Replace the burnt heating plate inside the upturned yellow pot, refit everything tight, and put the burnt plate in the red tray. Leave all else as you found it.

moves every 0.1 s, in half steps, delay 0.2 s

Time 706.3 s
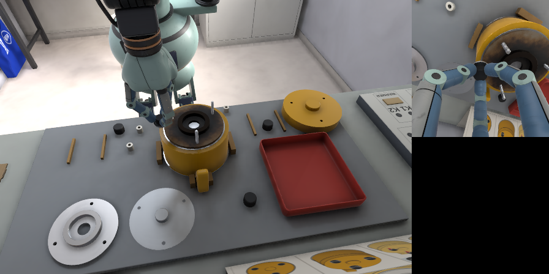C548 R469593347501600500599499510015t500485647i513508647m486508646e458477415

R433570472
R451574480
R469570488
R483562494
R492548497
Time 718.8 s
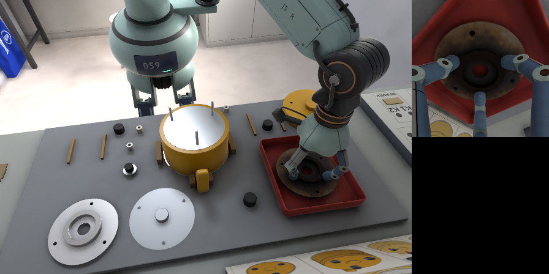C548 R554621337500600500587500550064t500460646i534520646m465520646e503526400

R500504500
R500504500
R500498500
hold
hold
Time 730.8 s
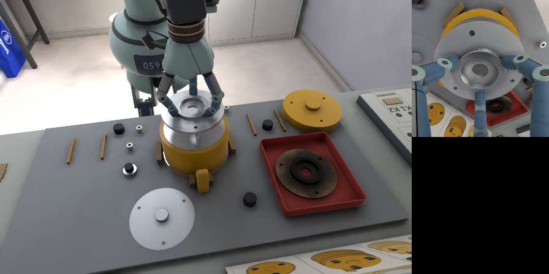C548 R491590356500600501587500549064t500459646i535520646m465520646e466474420

R500510500
R500510500
R500510500
R500508500
R500510500
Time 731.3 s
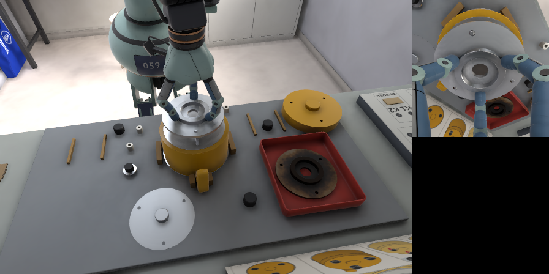C548 R491593356500600501587500549064t500459646i535520646m465520646e467476419

R500510500
R500510500
R500508500
R500508500
R500510500
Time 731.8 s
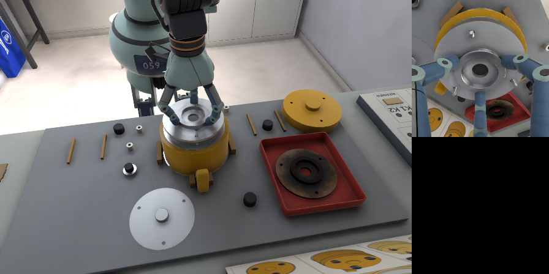C548 R491596356500600501587500549064t500459646i535520646m465520646e467477417

R500510500
R500510500
R500510500
R500508500
R500506500
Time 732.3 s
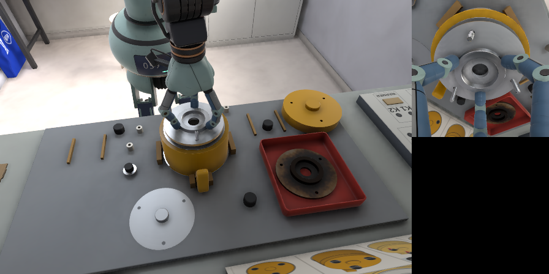C548 R491599356500600501587500549064t500459646i535520646m465520646e468478416

R500506500
hold
R500502500
hold
R500502500
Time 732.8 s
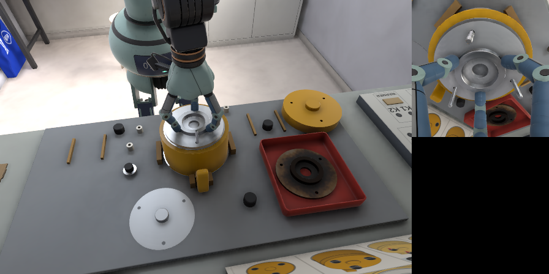C548 R491601356500600501587500549064t500459646i535520646m466520646e468479415

R500498500
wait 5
R500500500t500508499i491494498m510494498
Rt500501500i499500500m500500501
Rt500498500i502501500m498501500
Rt500496500i503502500m496502500
Rt500494500i506503500m494503500
Ri505503500m494504500
Rm494504500
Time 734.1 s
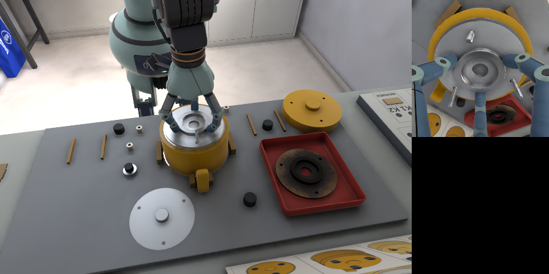C548 R491601356500600501587500549075t500453647i540522647m461522647e468479415

Ri501501500
Rm497502500
hold
R500496500m499500500
R500490500
R500484500m502499500
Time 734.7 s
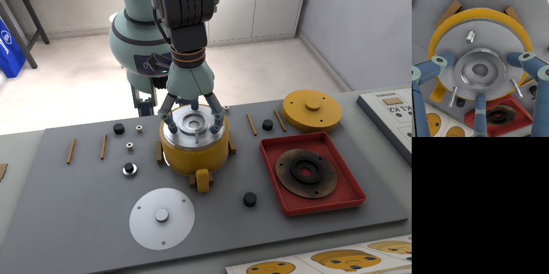C548 R491600356500600501587500549082t500452647i541524646m456525647e468479415

R500482500
R500484500m502499500
hold
hold
hold
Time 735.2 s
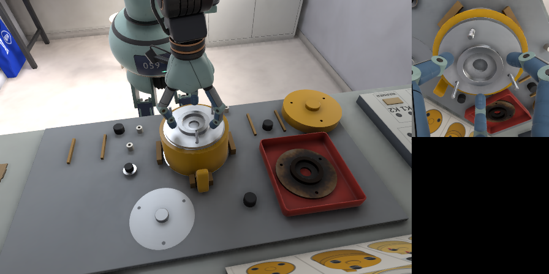C548 R491597356500600501587500549081t500452647i541524646m458524647e467477417

R497484500500504500500t500512500i490494500m510494500
R496468498500508500500
R483456494500512500500t500512500i489494500m510494500
R468452489500514500500t500513500i489494500m511494500
R441462478500514500500t500513500i489494500m511494500
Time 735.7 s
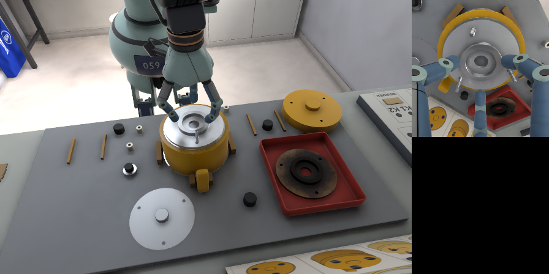C548 R489591355500600500590500544059t500463647i532518647m467519647e466475420

R422484469500514500500t500508500i490494500m511494500
R413510466500514500500t500506500i495497500m505497500
R416530466500514500500t500501500i499499500
R422548469500516500500t500506498i494497498m505497498
R427560472499516501500t500501500i498499500m502498500
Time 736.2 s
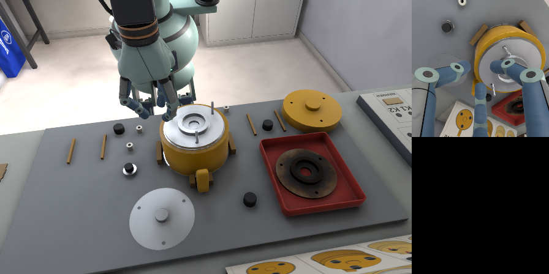C548 R467590346501600501595499530032t500477647i521512647m479513647e458475417

R439570475499514501500
R451574480499514501500
R466570488499514501500
R479560492499514501500
R489546497499514501500
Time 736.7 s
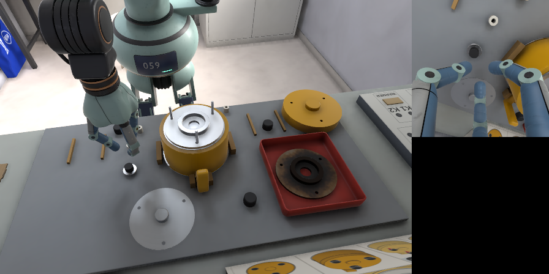C548 R454607341500600501598500518028t500478647i519511647m480511647e453486405

R496532498500510500500
R500518500
hold
hold
hold
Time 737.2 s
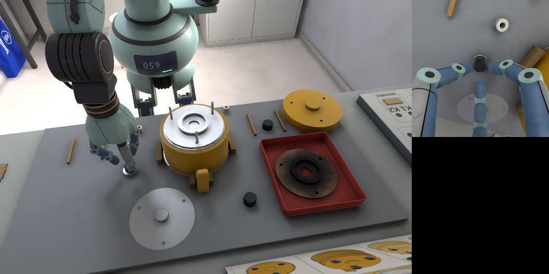C548 R453615340500600501599500511028t500478647i519511647m480511647e452490401

R501508499
R500518497499500501500
R500522497
R500520500
R500516500
R500512500
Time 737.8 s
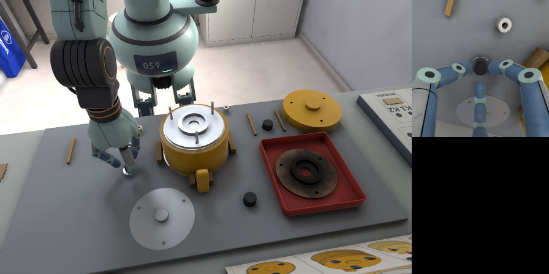C548 R453619340500600500599500511028t500478647i519511647m480511647e452492399

hold
R500502500
hold
hold
Rt500506500i495497500m505498500
hold
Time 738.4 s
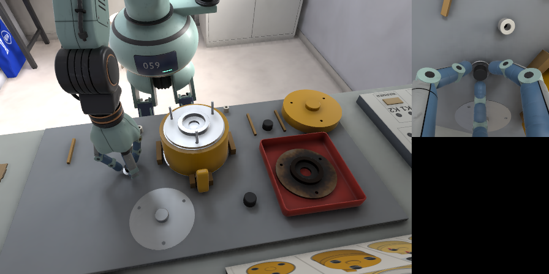C548 R453621340500600500599500511028t500478647i519511647m480511647e452493398

Rt500506500i495497500m505497500
Rt500506500i495497500m505497500
Rt500502499i499499499m501499499
Rt500504498i495497497m505497497
Rt500507495i491495494m510495494
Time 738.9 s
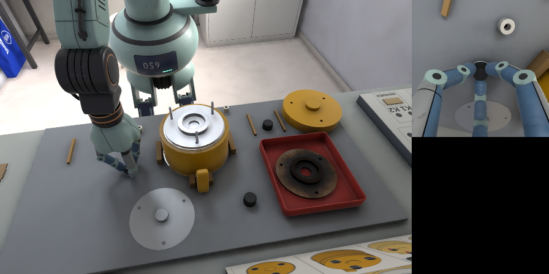C548 R453621340500600500599500511017t500484648i514508648m485509648e452493398

Rt500510495i488493493m512493493
R500498500t500509496i489494494m511493494
R500492500
R500484500
R501472501
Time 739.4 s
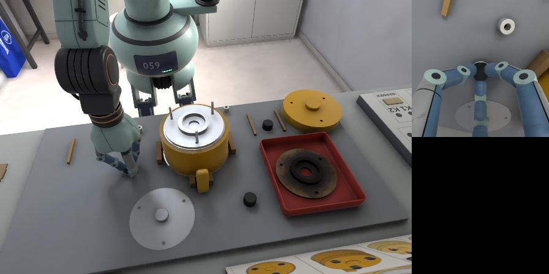C548 R453620340500600500599500511015t500485646i513508646m486508646e452493399

R504460502
R510442505
R519428509
R536420515
R556422522
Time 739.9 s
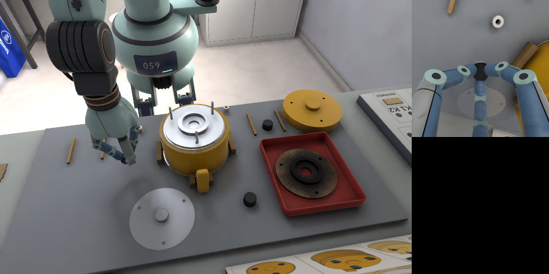C548 R455607341500600499599500511015t500485646i513508646m486508646e453485406

R573434528501500499500
R584452534
R591470536
R591486536
R580502532
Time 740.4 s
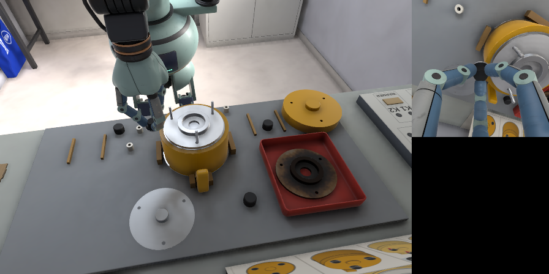C548 R475591349500600500599500510015t500485646i513508646m486508646e460475417

R561510525
R543518517
R527520511
R513512505
R503504500
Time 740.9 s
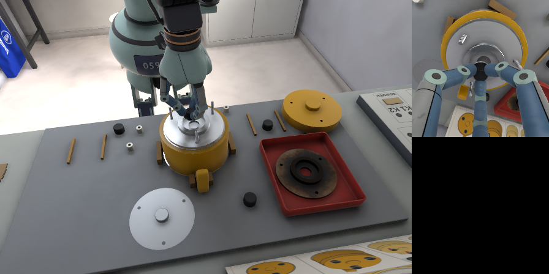C548 R491594356500600500599500511015t500485646i513508646m486508646e467476419

hold
hold
hold
R497502500
hold
R499504499
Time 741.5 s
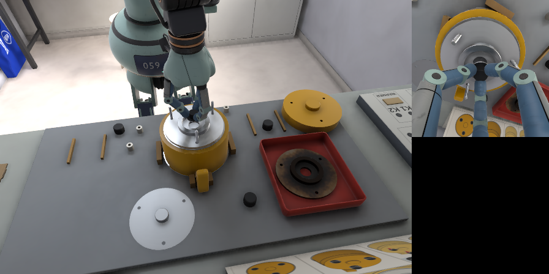C548 R491595356500600500599500510015t500485646i513508646m486508646e467476418

R500506500
R500508500
R500510500
R500512500
R500512500
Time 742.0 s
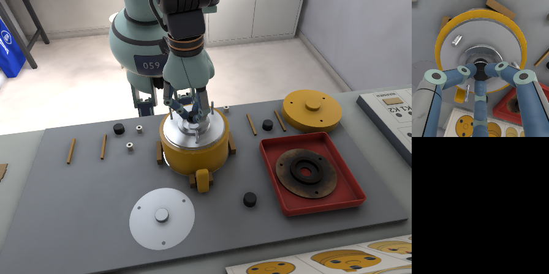C548 R490596356500600500599500511015t500485646i513508646m486508646e467477417

R500510500
R500510500
R500508500
R500506500
R500504500
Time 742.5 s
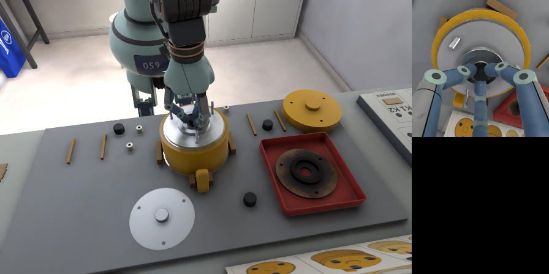C548 R490599356500600500599500511015t500485646i513508646m486508646e467478416

R500504500
R500504500
R500504500
hold
R500500500
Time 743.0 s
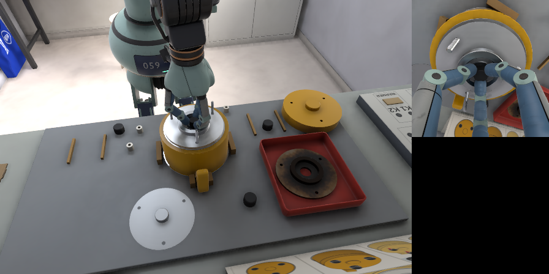C548 R490600356500600500599500511015t500485646i513508646m486508646e468478416

hold
hold
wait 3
R500500500t500506497i493496496m508496496
Rt500502499i498499499m502499499
R500498500t500499500i501501500m499501500
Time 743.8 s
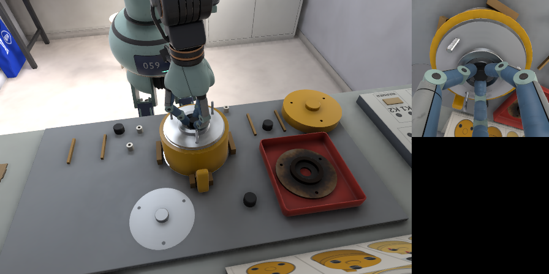C548 R490600356500600500599500511015t500485646i513508646m486508646e468478416

Rt500496500i503502500m497501500
R500496500m497501500
R500490500
R500482500t500498500m499500500
R501474501500502500500i501500500
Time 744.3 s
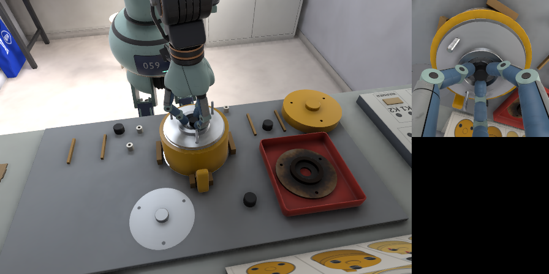C548 R490599356500600500599500511022t500482647i516510646m483510646e467478416

R508466514500506500500
R517460530500510500500t500499500
R531460553500514500500
R541464571500518500500
R551478584500518500500m500501500
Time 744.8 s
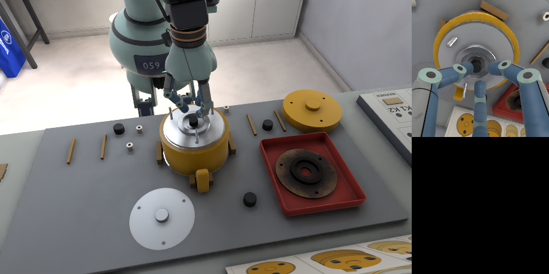C548 R493591360500600500600500505024t500480647i517510646m482510646e467472425

R553500590501518499500
R551530584501520499500
R544558574503520500500
R535580555501518499500
R523592536501518499500
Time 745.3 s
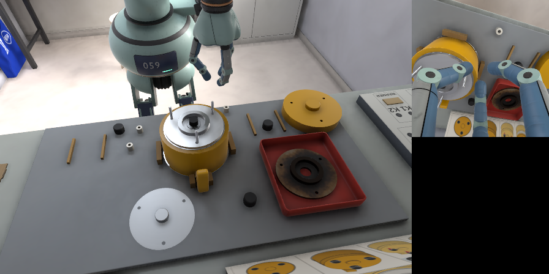C548 R507593385499600499599501485025t500479647i517510646m482511647e470468433

R513584520501520499500
R507572510501520499500
R501554504499516499500
R500536503499510499500
R500518503500506500500
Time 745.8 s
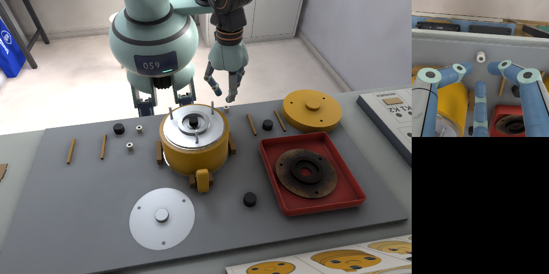C548 R511613391500600500595501469025t500479647i517510646m482511647e480476424

R500506500
hold
hold
R500508500
R500518500
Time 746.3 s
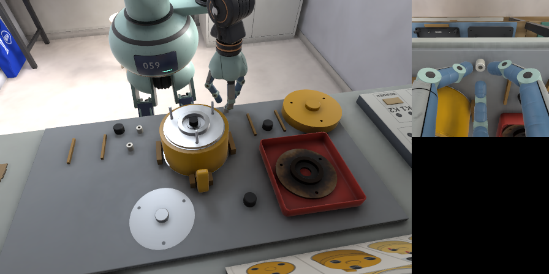C548 R511617391500600500594500465025t500479647i517510646m482511647e481478422

R500522500
R500522500
R500518500
R500512500
hold
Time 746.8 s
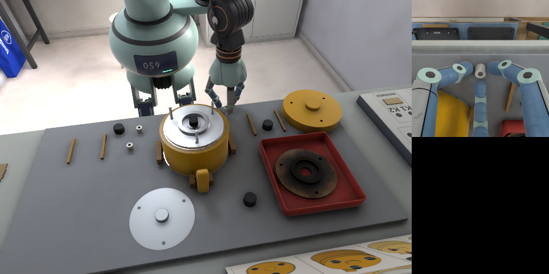C548 R511622391500600500594500465025t500479647i517510646m482511647e484481420

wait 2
Rt500505500i496498500m504497500
hold
Rt500505500m504497500
Rt500505500i496498500m504497500
Rt500505500i496498500m504498500
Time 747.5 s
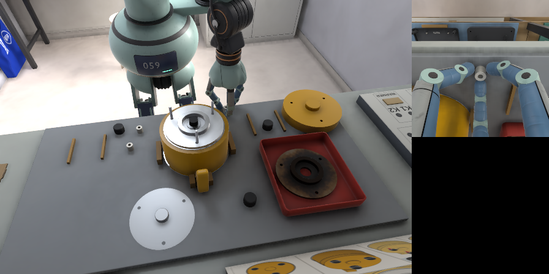C548 R511622391500600500594500465017t500484647i514508646m485508647e484482419

Rt500503500i496498500m505497500
Rt500502498i497498498m504498498
Rt500506497i493496496m508496495
Rt500509495i489494493m511494492
Rm511494494
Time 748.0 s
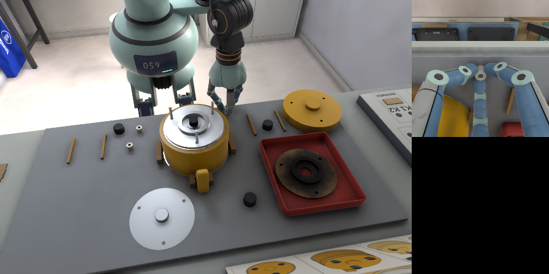C548 R511622391500600500594500465012t500487647i512507647m488507647e484482419

R500496500m510494495
R500490500
R500480497m510494494
R497468494501500499500
R493452484
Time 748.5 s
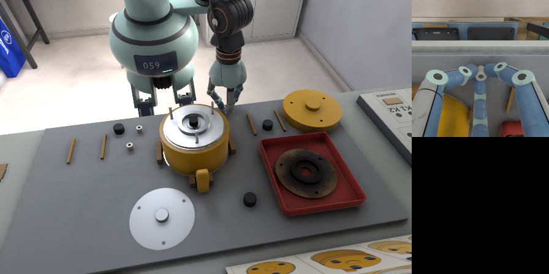C548 R511621391500600500594500465010t500487646i512507646m488506646e483480420

R490438474
R484430463
R481422450
R478420441
R475424435
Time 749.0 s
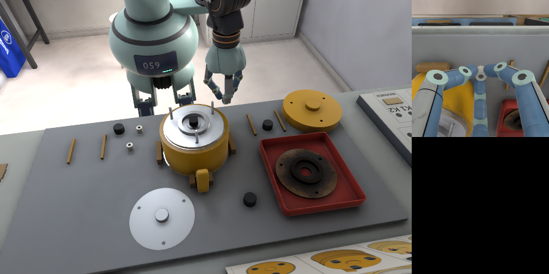C548 R508605384501600500594500465010t500487646i512507646m489506646e474473426

R475438438
R479454443
R483478456
R488504470
R493514484
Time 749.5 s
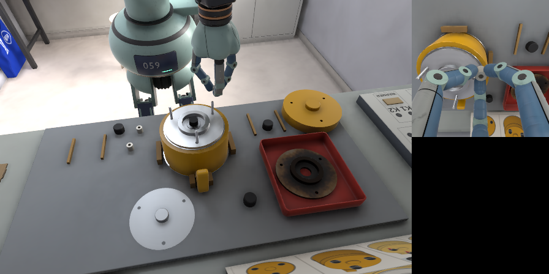C548 R502588367501600501594500465010t500487646i512507646m489506646e469471426

Ri490493494m510496495
R500502500
hold
hold
hold
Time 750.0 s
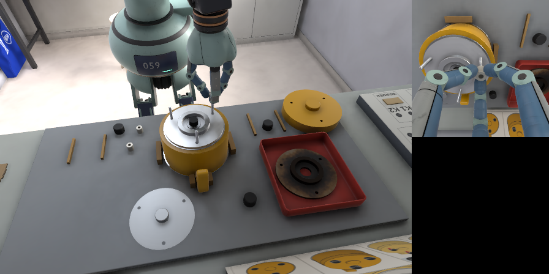C548 R501590364500600500594500465010t500487646i512507646m489507646e469472425

R501502499
R500504497
R499506499
R500508500
R500510500
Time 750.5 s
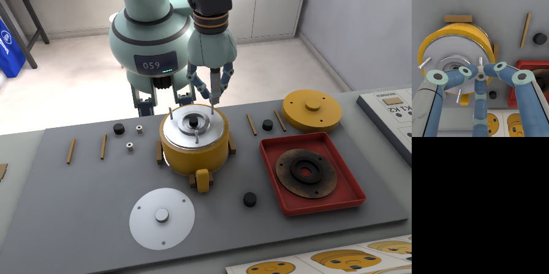C548 R501591364500600500594500465010t500487646i512507646m489507646e469473424

R500510500
R500510500
R500512500
R500512500i489494494m509494495
R500512500
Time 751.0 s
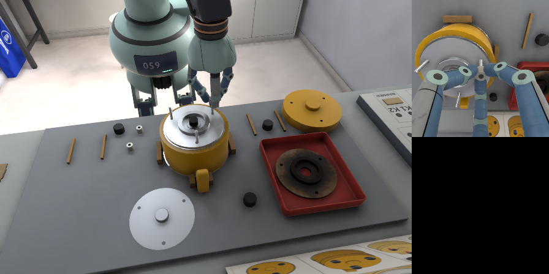C548 R501593364500600500594500465010t500487646i512507646m489507646e470474423

R500512500
R500510500
R500510500
R500512500
R500512500
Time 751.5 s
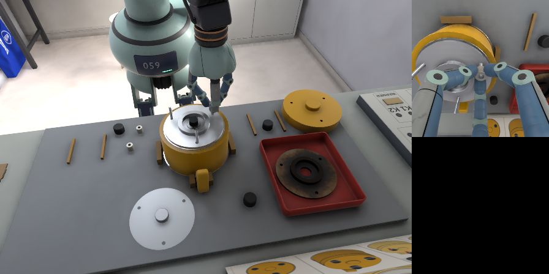C548 R501597364500600500594500465010t500487646i512507646m489506646e471475421

R500510500
R500510500
R500508500
R500506500
R500504500
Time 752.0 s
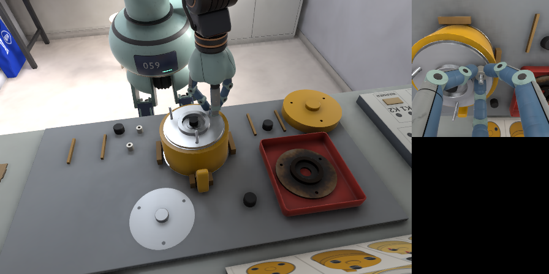C548 R501600364500600500594500465010t500487646i512507646m489506646e472476420

R500504500
hold
R500504500
hold
R500500500
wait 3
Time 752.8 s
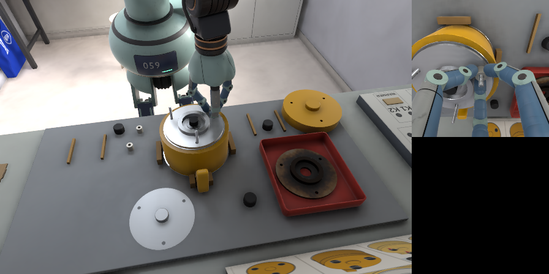C548 R501600364500600500594500465010t500488646i512507646m489506646e472476419

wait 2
R500500500t501506497i491494495m508496496
R500498500t500503499i496498498m503498499
Rt500499500i501500500m499500500
R501498499t500497500i502501500m498501500
R501494499t500496500i504502500m496502500
R500488500t500494500i505503500m495503500
R500478500i503502500
R497468500
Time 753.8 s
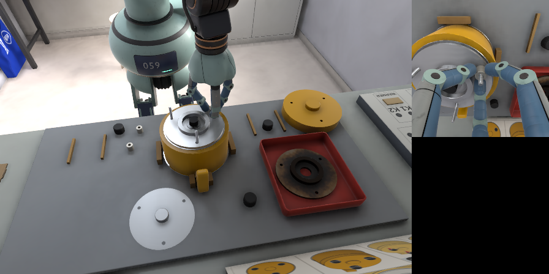C548 R501599364500600500594500465018t500483646i515508646m485508646e471476420

R489458500
R475450496
R448456494
R420466490
R404484488
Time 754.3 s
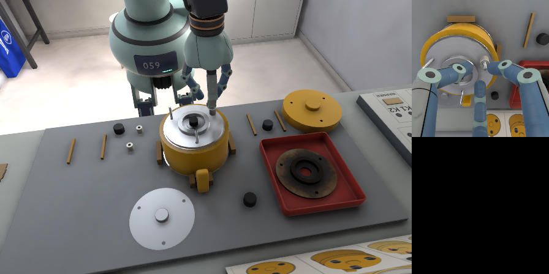C548 R497588363501600500594500465025t500480646i517510646m482510647e466471426

R400502487
R400520487
R403532487499500501500
R410548488
R418560489
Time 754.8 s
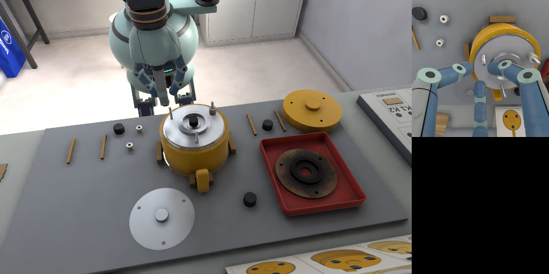C548 R468589359501600500594499465025t500479646i517510646m482510647e457470425

R430572489
R445580491
R465576495
R482566498
R492552500
